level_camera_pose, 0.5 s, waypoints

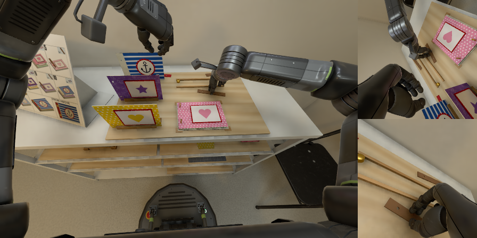R 159 384 435, 0 100 1, 20 -1 98, 11, tips 15 32 125, 24 54 127, 6 60 126, -10 40 66, -21 39 59. L -67 174 372, -18 82 54, -98 -16 -9, 9, tips 15 -35 124, 21 -59 126, 4 -59 125, -12 -60 122, -28 -62 109. Base. Head -3 47. Camera 1269, 1 82 57, 100 -1 0
R540596359500600501520499598011t500500500i500500500m500500500r500500500l500500500 L483544343482582554402484491009t500500500i500500500m500500500r500500500l500500500 B500500500 E500500

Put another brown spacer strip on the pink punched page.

R540590359500600500520500598000t501510497i499496497m500494498r500500495l501500497 L483544343481582553402484491010t501499499i500501499 E500498
